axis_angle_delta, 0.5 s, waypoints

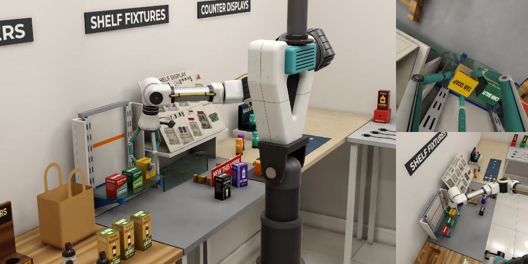R 668 -173 135, 14 1 -99, -5 100 0, 52, tips 0 -29 199, 29 18 199, -30 17 199. Base. Camera -739 1393 837, 57 -77 -27, -80 -59 -1

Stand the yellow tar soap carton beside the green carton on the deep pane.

position: -0.2 -0.2 -1.0; rotation: 0.36 0.67 0.65 1.6; gripper: 3.7; thumb: 0.0 0.5 -0.1; index: -1.2 -0.4 -0.3; middle: 1.2 -0.5 -0.2
